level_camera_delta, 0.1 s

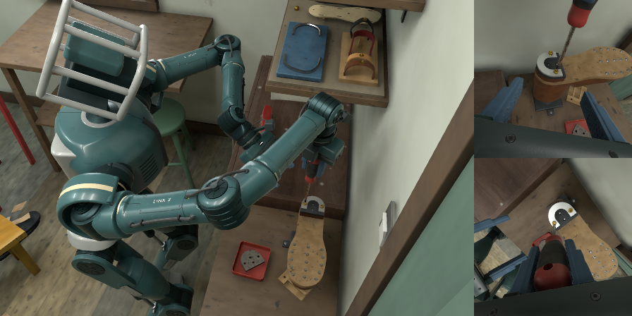R 196 813 672, 2 100 4, 78 1 -62, 32. L 128 905 725, 68 57 -46, -56 0 -83, 76. Base. Camera 1186, 0 76 65, 100 0 0

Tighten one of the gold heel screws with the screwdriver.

R499500501501439500468 L500500500
